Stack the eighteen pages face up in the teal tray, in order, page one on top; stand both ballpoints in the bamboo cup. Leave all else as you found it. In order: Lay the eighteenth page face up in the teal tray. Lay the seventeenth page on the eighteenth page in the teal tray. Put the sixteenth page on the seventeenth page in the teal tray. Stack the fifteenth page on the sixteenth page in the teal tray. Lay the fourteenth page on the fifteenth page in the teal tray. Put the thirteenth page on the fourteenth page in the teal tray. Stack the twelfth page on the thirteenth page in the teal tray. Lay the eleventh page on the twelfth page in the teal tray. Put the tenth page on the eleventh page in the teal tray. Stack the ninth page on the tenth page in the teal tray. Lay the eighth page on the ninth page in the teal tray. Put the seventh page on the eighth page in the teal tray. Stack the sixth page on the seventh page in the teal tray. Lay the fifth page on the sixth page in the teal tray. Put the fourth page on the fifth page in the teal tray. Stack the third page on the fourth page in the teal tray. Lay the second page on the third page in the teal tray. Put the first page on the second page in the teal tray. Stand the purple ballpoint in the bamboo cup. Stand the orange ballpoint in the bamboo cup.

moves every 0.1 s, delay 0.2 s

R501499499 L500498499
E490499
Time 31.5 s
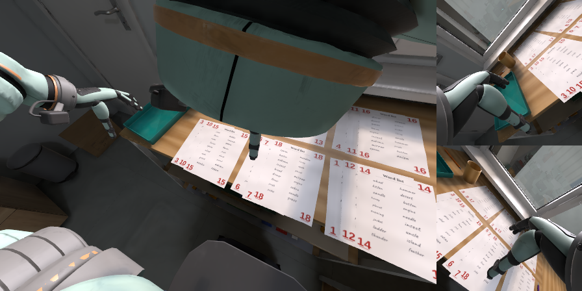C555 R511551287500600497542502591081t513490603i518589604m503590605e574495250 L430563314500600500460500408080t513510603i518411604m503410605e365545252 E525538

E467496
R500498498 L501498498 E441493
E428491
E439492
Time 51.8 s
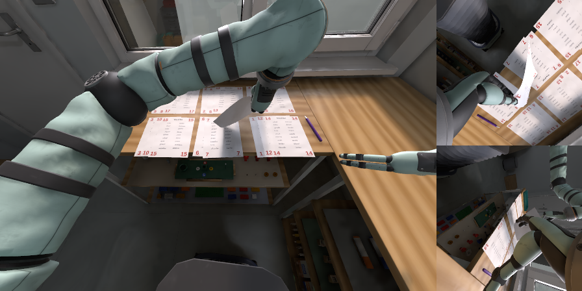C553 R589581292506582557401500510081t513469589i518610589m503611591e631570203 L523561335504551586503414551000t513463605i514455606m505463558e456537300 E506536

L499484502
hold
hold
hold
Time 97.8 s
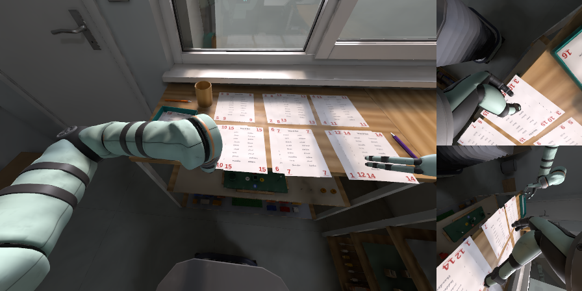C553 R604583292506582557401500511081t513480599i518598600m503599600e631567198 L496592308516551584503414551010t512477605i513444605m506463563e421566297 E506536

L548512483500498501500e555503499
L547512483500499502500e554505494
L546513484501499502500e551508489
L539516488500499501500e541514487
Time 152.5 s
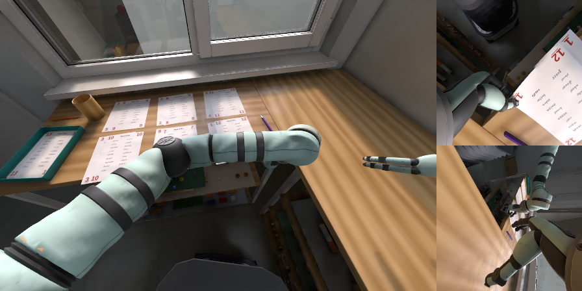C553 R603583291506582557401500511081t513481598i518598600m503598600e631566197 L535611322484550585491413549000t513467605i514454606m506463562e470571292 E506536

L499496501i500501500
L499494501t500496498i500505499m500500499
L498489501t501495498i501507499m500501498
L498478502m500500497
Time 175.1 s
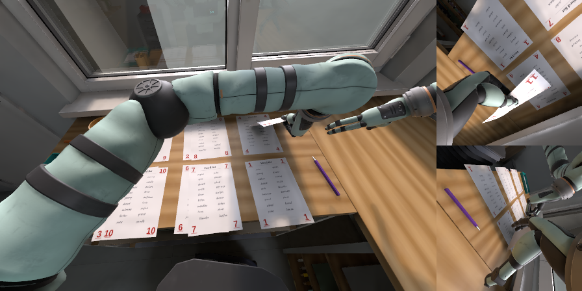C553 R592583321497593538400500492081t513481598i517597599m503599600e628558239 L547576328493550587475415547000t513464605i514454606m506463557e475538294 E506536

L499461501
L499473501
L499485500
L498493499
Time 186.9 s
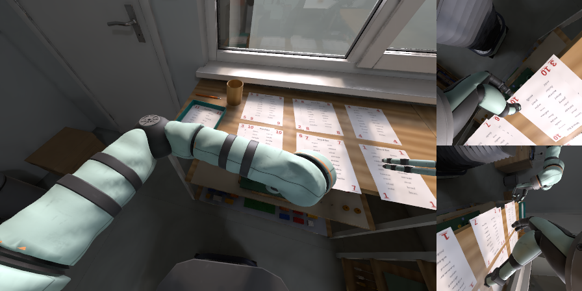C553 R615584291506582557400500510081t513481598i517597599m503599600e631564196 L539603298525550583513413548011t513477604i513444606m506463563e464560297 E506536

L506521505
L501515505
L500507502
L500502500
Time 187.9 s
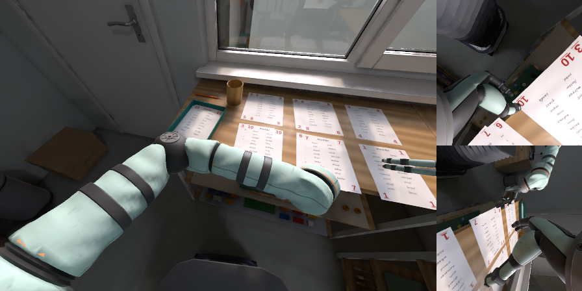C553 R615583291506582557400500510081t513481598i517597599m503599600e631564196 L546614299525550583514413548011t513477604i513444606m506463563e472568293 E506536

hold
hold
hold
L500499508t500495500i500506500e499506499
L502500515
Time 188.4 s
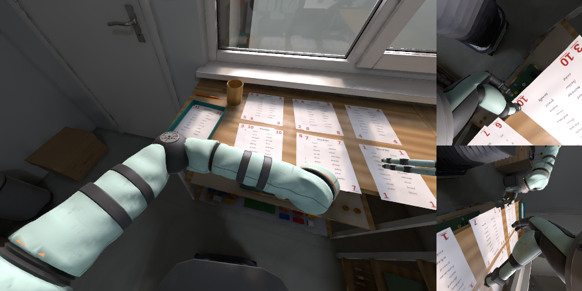C553 R615583291506582557400500510081t513481598i517597599m503599600e631564196 L546614299525550583514413548011t513477604i513444606m506463563e472568293 E506536

L501498511t500495500i500506500
L499495503t500495500i501506500
R499498499 L499493499t500496500i501506500
L499493498t500496500i501506500
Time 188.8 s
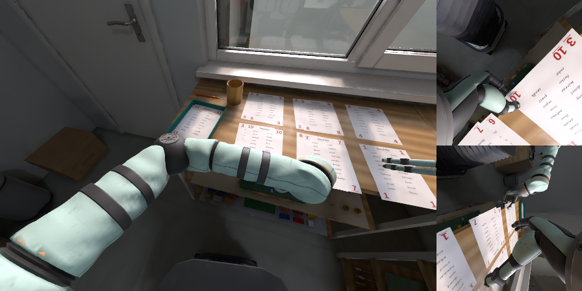C553 R615583291506582557400500510081t513481598i517597599m503599600e631564196 L546613304525550583514413548003t513472605i513450606m506463563e471569292 E506536

L499494499t500495500i501507499
L499495500t500495500i501506498
L499496500t500495500i501506498
L499496500t499494499
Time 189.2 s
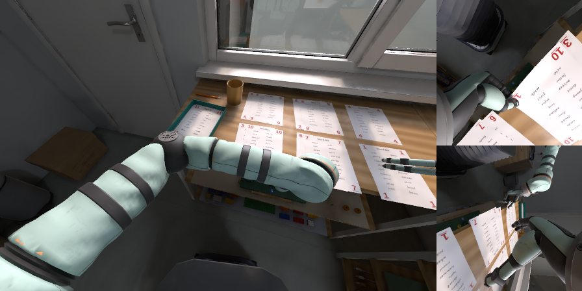C553 R615583291506582557400500510081t513481598i517597599m503599600e631564196 L546611304525550583514413548000t513468605i514456606m506463563e471568293 E506536

L499495500t499492499i500504499
L500495500t500493499i500501500
L500494501t500492497i500505498m500500499
L500490501t500491497i501508497m500500497
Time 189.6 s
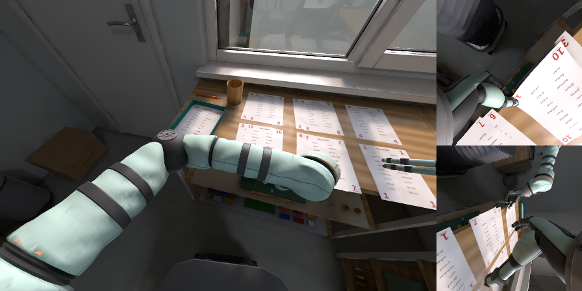C553 R615583291506582557400500510081t513481598i517597599m503599600e631564196 L546610304525550583514413548000t513466606i514456606m506463563e471567293 E506536

L500479502
L500467504m500500497
L501459507m500500497
L502456509
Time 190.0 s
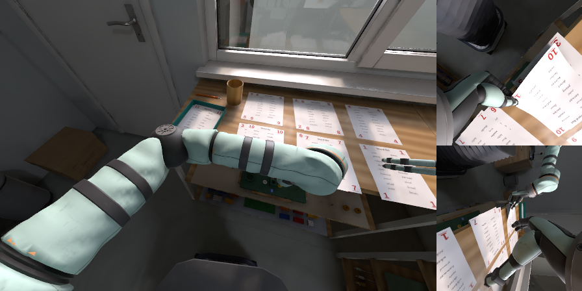C553 R615583291506582557400500510081t513481598i517597599m503599600e631564196 L547604305525550583514413548000t512465605i514456606m506463560e472564294 E506536

L502454511
L503453513
L503453514
L503452514
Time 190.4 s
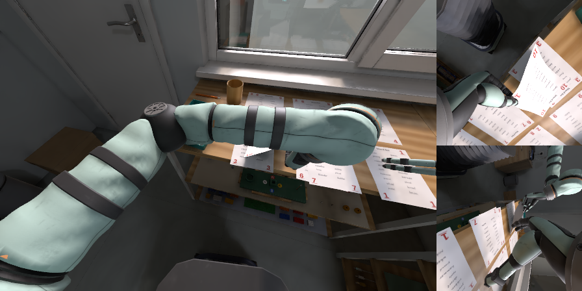C553 R615583291506582557400500510081t513481598i517597599m503599600e631564196 L548584310525550583514413548000t512465605i514455606m506463558e473551295 E506536

L503452513
L503453511e509477493
L502456509
L501461508
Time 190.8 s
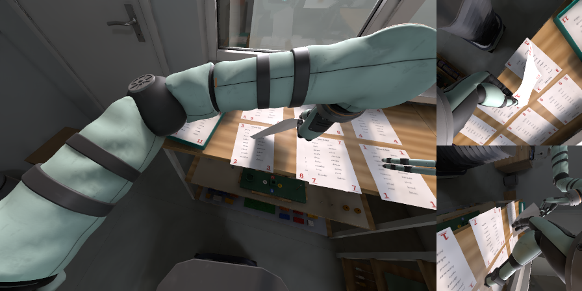C553 R615583291506582557400500510081t513481598i517597599m503599600e631564196 L550564316525550583514414548000t512465605i514455606m506463557e475538294 E506536

L500472505
L499485502
L499493500
hold
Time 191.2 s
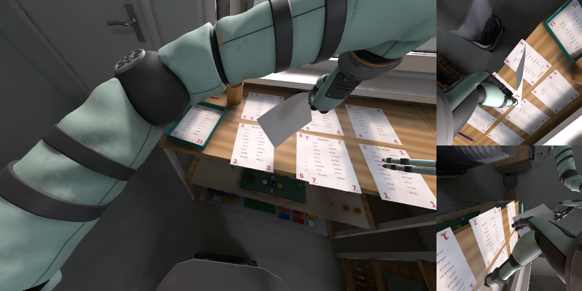C553 R615583291506582557400500510081t513481598i517597599m503599600e631564196 L551550320525550583514414548000t512465605i514455606m506463557e477529291 E506536

hold
hold
hold
hold
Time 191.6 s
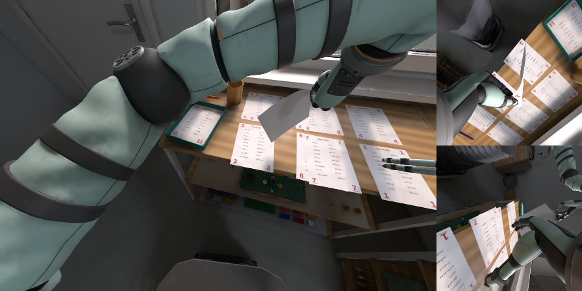C553 R615583291506582557400500510081t513481598i517597599m503599600e631564196 L551549320525550583514413548000t512465605i514455606m506463557e478528290 E506536

hold
hold
hold
hold
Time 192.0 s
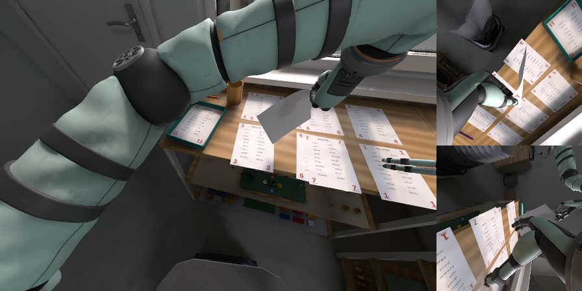C553 R615583291506582557400500510081t513481598i517597599m503599600e631564196 L551549320525550583514413548000t512465605i514455606m506463557e478528290 E506536

hold
hold
hold
hold
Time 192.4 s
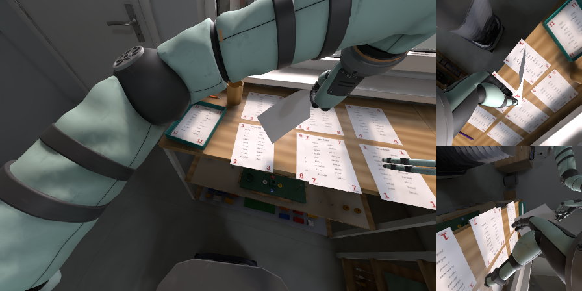C553 R615583291506582557400500510081t513481598i517597599m503599600e631564196 L551549320525550583514413548000t512465605i514455606m506463557e478528290 E506536

L480499511500502500500
L462499523500503500500
L454499528500503500500
L455498528500502500500
L457498527500502500500
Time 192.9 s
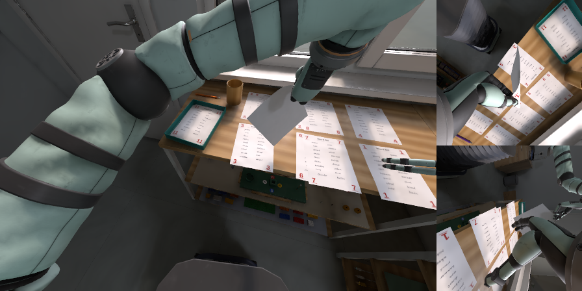C553 R614583291506582557400500510081t513481598i517597599m503599600e631564196 L541549327527550582516413547000t512465605i514455606m506463557e469530295 E506536

L457498526500502500500
L457498527500502500500
L456499527500503501500e470515505
L456499527501503501500
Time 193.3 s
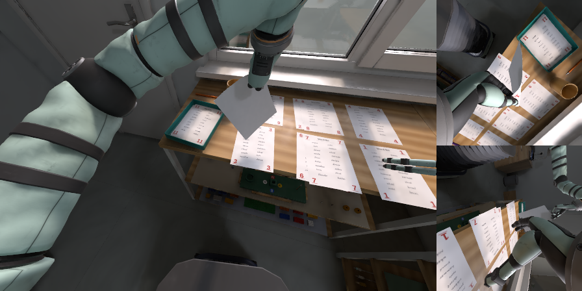C553 R615583291506582557400500510081t513481598i517597599m503599600e631564196 L522549339531550581517413547000t512465605i514455606m506463557e452534300 E506536

L457498527501502500500
L457498527500502500500
L457498526500502500500
L460498525500502500500
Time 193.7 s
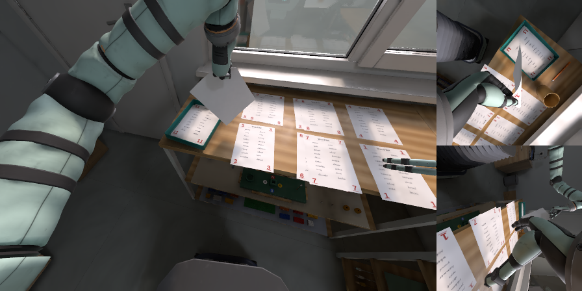C553 R615583291506582557400500510081t513481598i517597599m503599600e632564196 L503549352534550580519413546000t512465605i514455606m506463557e438539302 E506536

L463498522
L469499518501501500500
L474500515
L479504509
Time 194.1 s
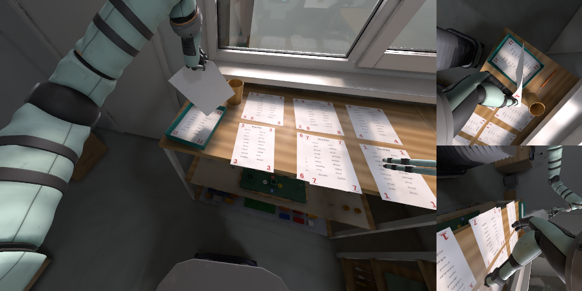C553 R615583291506582557400500510081t513481598i517597599m503599600e632564196 L487549363536550579521413546000t512465605i514455606m506463557e429542301 E506536

L484510501
L490518490
L494524481
L497527473e483523494
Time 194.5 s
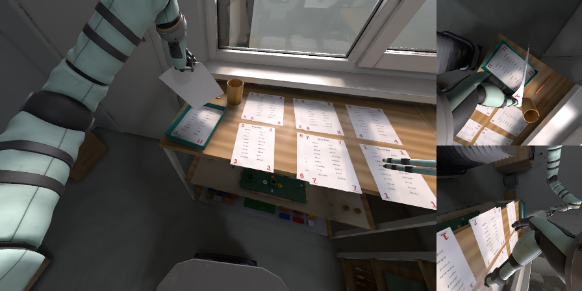C553 R615583291506582557400500510081t513481598i517597599m503599600e632564196 L479553365537550579521413545000t512465605i514455606m506463557e424546300 E506536

L498528468e482524492
L499531466499500500500
L500535467
L501538471
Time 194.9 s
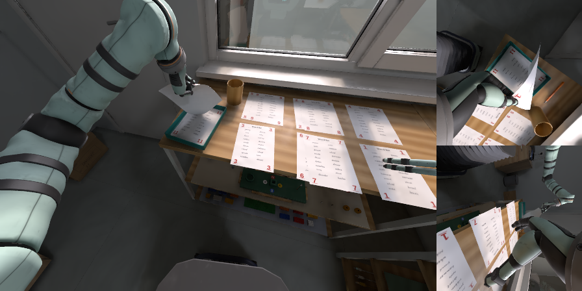C553 R615583291506582557400500510081t513481598i517597599m503599600e632564196 L478566354536549579521413544000t512465605i514455606m506463557e415555297 E506536

L502540475498500501500
L503541480
L502540485498500500500e500531490
L501536490498500500500e502529490
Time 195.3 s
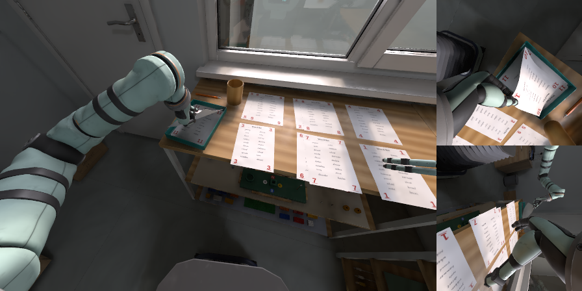C553 R615583291506582557400500510081t513481598i517597599m503599600e632564196 L478584342536551579522414546000t512465605i514455606m506463557e409565293 E506536

L500530493e502523492
L500520495499500500500e502515494
L500510497e502509497
L500503498
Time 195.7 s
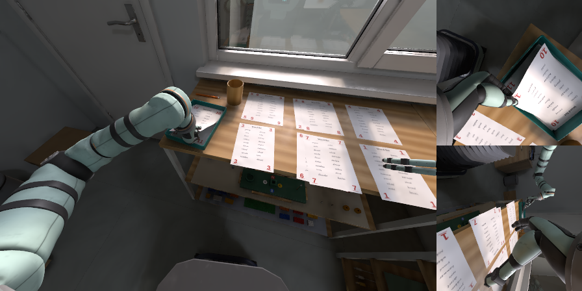C553 R615583291506582557400500510081t513481598i517597599m503599600e632564196 L479599338536552577522415547000t512465605i514456606m506463557e408577288 E506536

hold
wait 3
L499497499t501493498i501506498
L499495500500500501500t500501500i500499500m500500502
L499494500t500509500i499492500m500500504
